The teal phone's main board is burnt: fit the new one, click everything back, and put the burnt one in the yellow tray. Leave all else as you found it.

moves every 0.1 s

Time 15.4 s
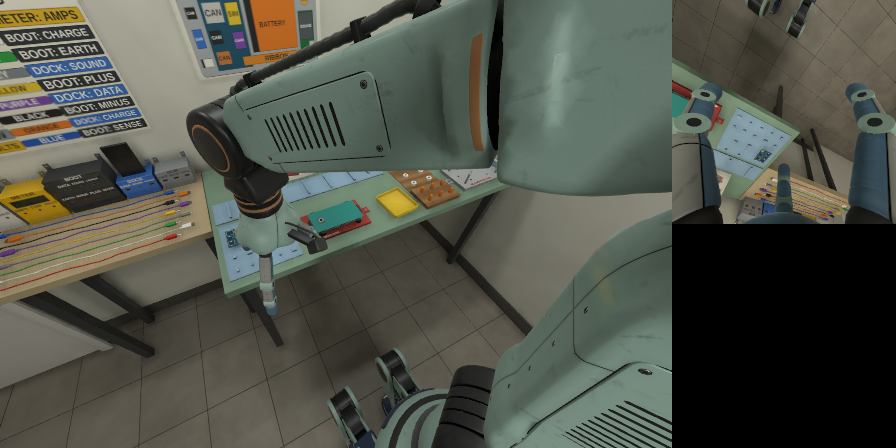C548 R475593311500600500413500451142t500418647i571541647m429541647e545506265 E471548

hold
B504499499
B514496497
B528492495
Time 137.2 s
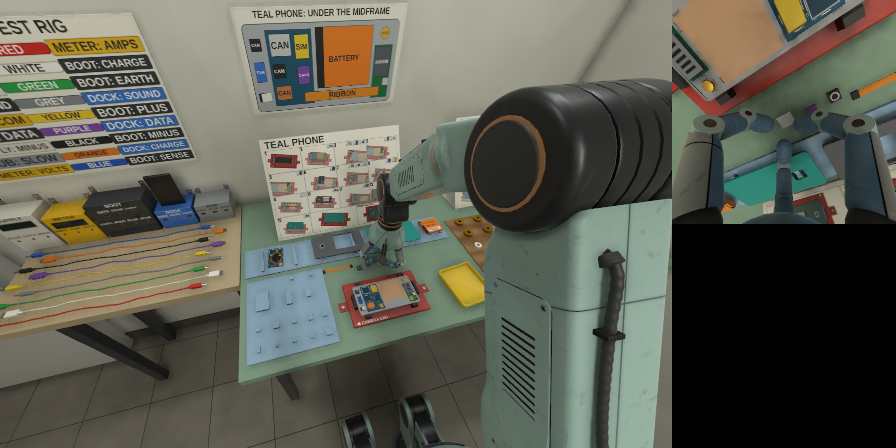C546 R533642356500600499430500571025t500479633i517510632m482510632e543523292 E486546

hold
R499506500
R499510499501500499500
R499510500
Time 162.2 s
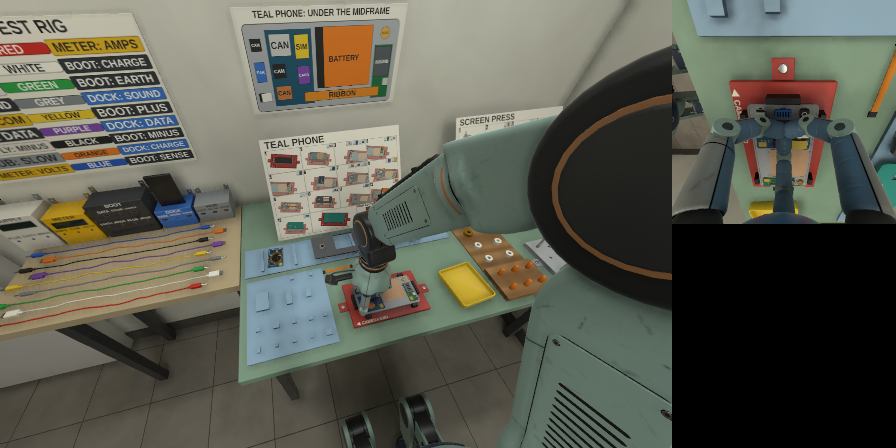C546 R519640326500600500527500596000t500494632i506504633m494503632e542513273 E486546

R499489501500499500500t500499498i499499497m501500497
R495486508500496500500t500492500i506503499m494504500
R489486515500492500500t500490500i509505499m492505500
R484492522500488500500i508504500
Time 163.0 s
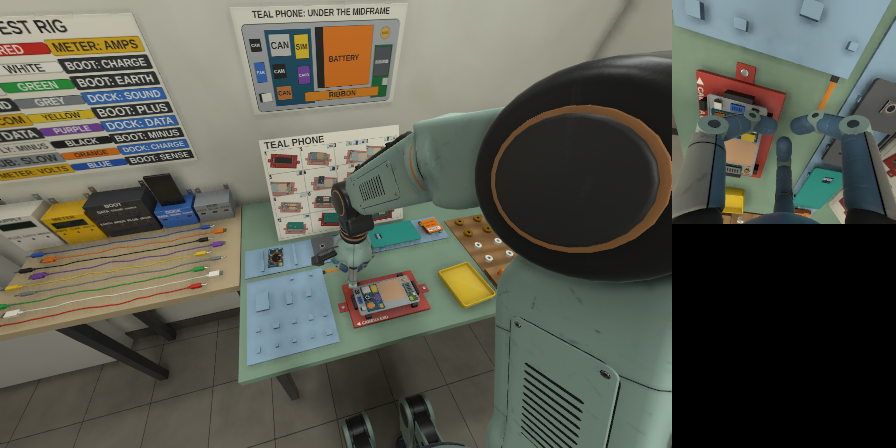C546 R509634341501600499496501600017t500483632i514508633m486508632e537517280 E486546

R481503526500484501500
R484511523501488501500
R488519518501492500500
R493519510
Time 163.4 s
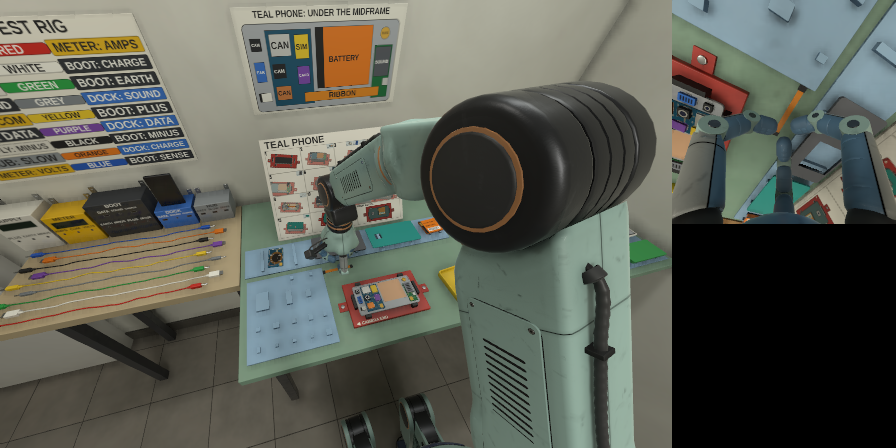C546 R502639351501600500477501597017t500483632i514508633m486508632e532524289 E486546

R498514503
R500507499
hold
R500500500
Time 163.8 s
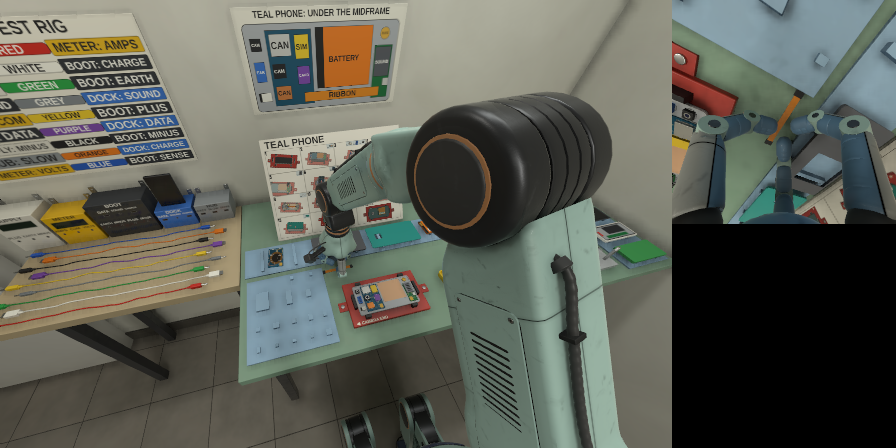C546 R501643351500600500477500597017t500483632i514508633m486508632e531525291 E486546

hold
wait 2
R500505500500498500500
R500510501500497501500
R500510501500498501500
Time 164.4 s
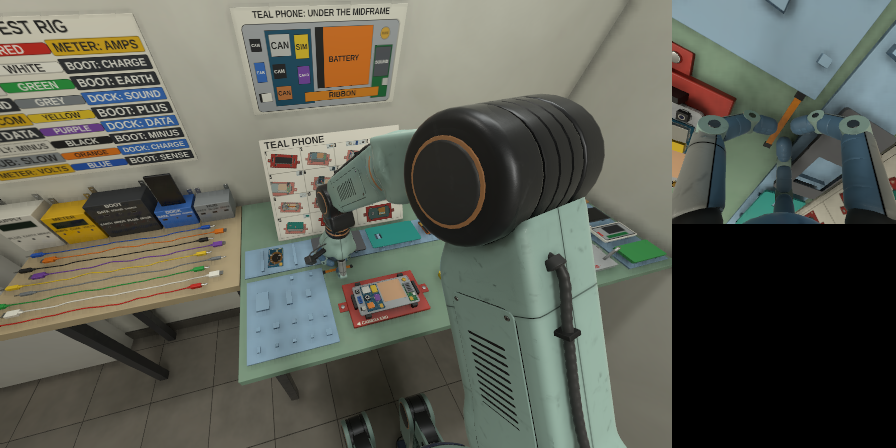C546 R501645352500600500474500597017t500483632i514508633m486508632e531526293 E486546

R500506501500499500500
R500503500
hold
hold
R500501500t500505500i496497500m504498500
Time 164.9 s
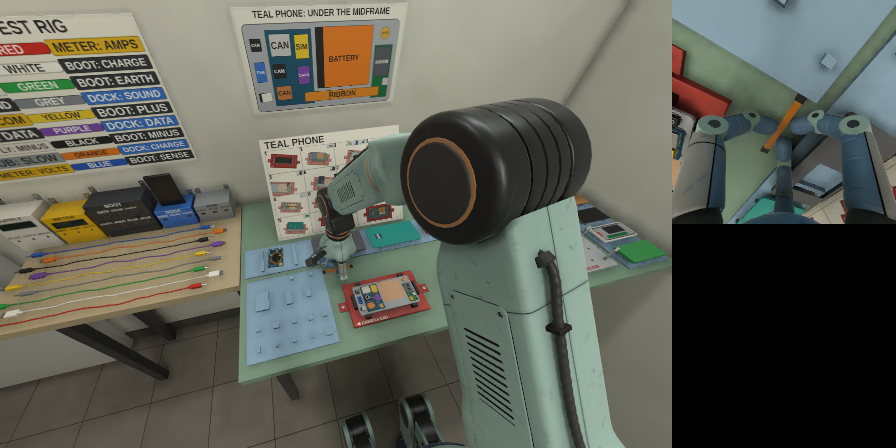C546 R501646352500600500473500596017t500483632i514508633m486508632e530527293 E486546

hold
Rt500505500i496498500m504498500
Rt500504500i496498500m504497500
Rt500499500i496498500m504497500
